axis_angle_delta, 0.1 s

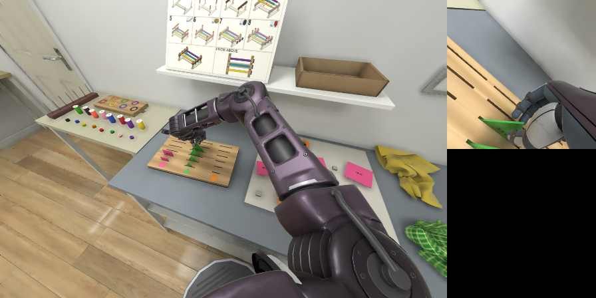R 613 -159 69, -2 -2 -100, 69 -72 0, 14, tips 13 26 105, 20 52 105, 6 52 105, -8 34 55, -18 33 50. Base. Head -28 47. Camera 122 -39 560, 60 -32 -73, -47 -88 0

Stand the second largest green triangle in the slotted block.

position: 0.0 0.0 0.9; rotation: -0.17 0.89 -0.41 0.1; gripper: 5.8; thumb: 0.0 -2.8 0.0; index: 0.0 2.7 0.0; middle: 0.0 2.4 0.1; little: 0.0 0.0 -0.1
head: -0.1 0.0
